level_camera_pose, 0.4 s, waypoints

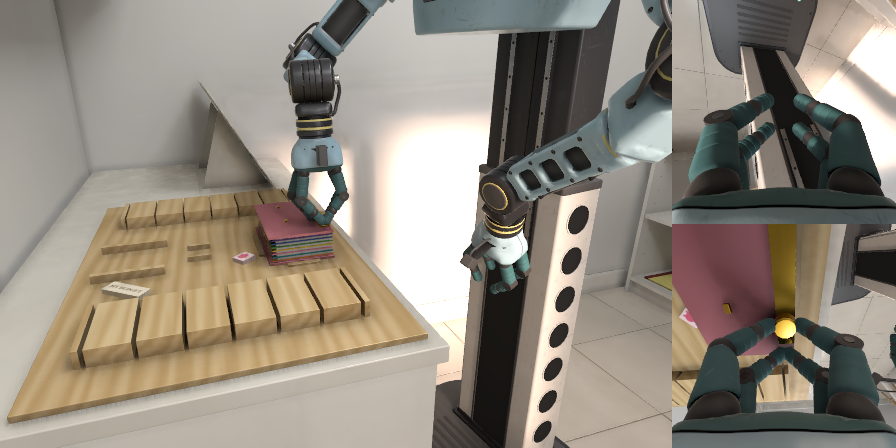R -31 263 761, 4 100 -7, 97 -2 25, 16, tips 19 -15 129, 19 17 131, -19 5 130, -19 -3 130. L 275 380 758, 11 88 45, -62 -29 72, 19, tips 19 18 131, 19 -18 131, -19 -18 131, -19 18 131. Base. Camera 1140, -1 34 94, 100 2 0
R492566440504600493597498525016t500500500i500500500m500500500r500500500 L569595439511588545438471572019t500500500i500500500m500500500r500500500 B500500500

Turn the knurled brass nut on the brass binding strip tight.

R491565440502600492600498502000t500534478i500451456m500456453r500544452 L569595440511588545438471572020r500500499
